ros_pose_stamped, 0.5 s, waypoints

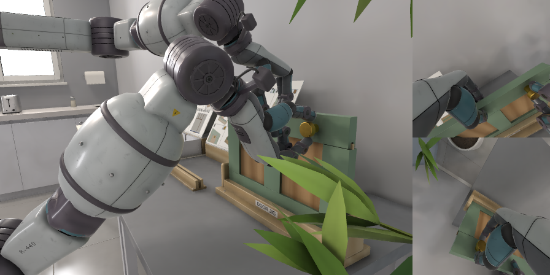R 744 -370 240, 100 3 1, 0 16 -99, 16, tips 20 31 153, 23 80 155, 9 56 79. L 783 -236 256, 3 -3 -100, -100 0 -3, 14, tips 22 -39 153, 29 -74 155, 6 -74 154. Base. Camera 347 -731 342, 45 87 -21, 88 -47 -4
right_pose: {position: {x: 0.7445, y: -0.3703, z: 0.2401}, orientation: {x: -0.465, y: 0.530, z: -0.450, w: 0.549}}
right_gripper: {position: 0.0163}
right_thumb: {thumb_x: 0.0202, thumb_y: 0.0315, thumb_z: 0.1529}
right_index: {index_x: 0.0231, index_y: 0.0804, index_z: 0.1545}
right_middle: {middle_x: 0.0091, middle_y: 0.0559, middle_z: 0.0791}
left_pose: {position: {x: 0.7832, y: -0.2358, z: 0.2564}, orientation: {x: 0.708, y: -0.706, z: 0.022, w: 0.002}}
left_gripper: {position: 0.0143}
left_thumb: {thumb_x: 0.0216, thumb_y: -0.0394, thumb_z: 0.1530}
left_index: {index_x: 0.0286, index_y: -0.0738, index_z: 0.1547}
left_middle: {middle_x: 0.0063, middle_y: -0.0744, middle_z: 0.1543}
base: {forward: 0.0000, left: 0.0000, turn_left: 0.000}

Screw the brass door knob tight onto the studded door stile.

right_pose: {position: {x: 0.7440, y: -0.3727, z: 0.2408}, orientation: {x: -0.666, y: 0.226, z: -0.668, w: 0.243}}
right_gripper: {position: 0.0205}
right_thumb: {thumb_x: 0.0202, thumb_y: 0.0285, thumb_z: 0.1529}
right_index: {index_x: 0.0222, index_y: 0.0850, index_z: 0.1545}
right_middle: {middle_x: 0.0091, middle_y: 0.0549, middle_z: 0.0841}
left_pose: {position: {x: 0.7820, y: -0.2360, z: 0.2567}, orientation: {x: 0.708, y: -0.706, z: 0.022, w: 0.002}}
left_gripper: {position: 0.0002}
left_thumb: {thumb_x: 0.0239, thumb_y: -0.0608, thumb_z: 0.1460}
left_index: {index_x: 0.0287, index_y: -0.0566, index_z: 0.1484}
left_middle: {middle_x: 0.0062, middle_y: -0.0682, middle_z: 0.1514}
base: {forward: -0.0001, left: 0.0005, turn_left: -0.001}
